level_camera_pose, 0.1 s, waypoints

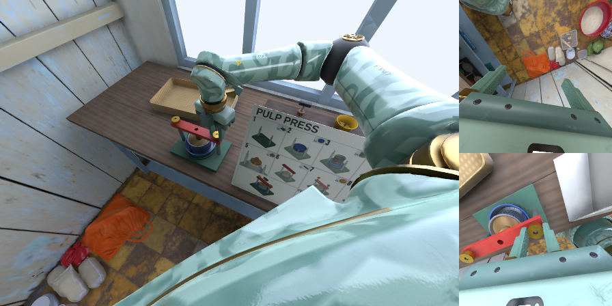R -43 407 330, 0 100 -1, 81 0 -59, 29. L -599 226 -123, 0 100 0, -88 0 -47, 110. Base. Head -28 58. Camera 556, 0 85 53, 100 0 0
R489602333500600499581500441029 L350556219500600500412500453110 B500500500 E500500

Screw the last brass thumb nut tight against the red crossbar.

R489602332501600499538499408000 E501500
